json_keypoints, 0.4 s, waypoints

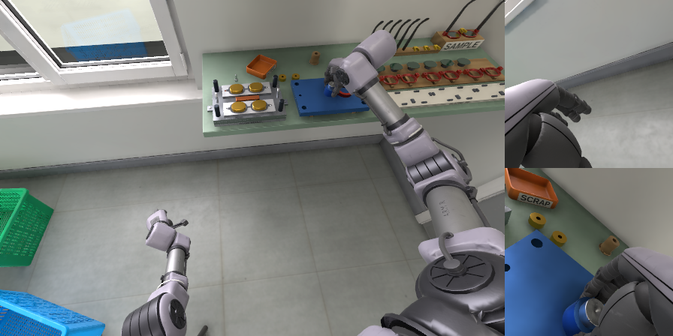R 515 -626 871, -2 -3 -100, 86 -51 0, 31, tips 13 22 124, 22 69 126, 5 67 125, -12 42 56, -28 40 51. L 616 80 479, 0 0 -100, -100 0 0, 96, tips 15 12 123, 26 -105 124, 5 -106 125, -16 -106 122, -40 -102 103. Base. Camera 212 -41 1384, 38 -31 -87, -62 -78 0
{"right": {"points": [516.9, -622.0, 990.7, 493.2, -612.8, 870.7, 536.8, -638.6, 870.8], "thumb": [12.9, 22.2, 123.8], "index": [22.4, 68.6, 125.6], "middle": [5.0, 67.1, 125.3], "ring": [-11.7, 42.2, 56.0], "little": [-27.6, 39.6, 50.7]}, "left": {"points": [616.3, 80.2, 599.1, 558.3, 80.2, 479.0, 674.3, 80.2, 479.1], "thumb": [15.1, 12.0, 123.1], "index": [25.9, -105.4, 124.4], "middle": [5.0, -106.2, 125.3], "ring": [-16.1, -106.3, 121.7], "little": [-39.7, -102.0, 103.2]}, "base": [0.0, 0.0, 0.000]}

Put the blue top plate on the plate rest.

{"right": {"points": [516.6, -622.4, 986.1, 491.4, -612.7, 866.1, 537.9, -639.7, 866.2], "thumb": [12.4, 21.0, 123.9], "index": [22.4, 70.9, 125.7], "middle": [5.0, 69.3, 125.4], "ring": [-11.6, 42.3, 55.9], "little": [-27.4, 39.7, 50.7]}, "left": {"points": [616.6, 79.7, 598.8, 558.7, 79.6, 478.8, 674.7, 79.6, 478.8], "thumb": [15.0, 11.9, 123.1]}, "base": [0.1, -0.1, 0.000]}
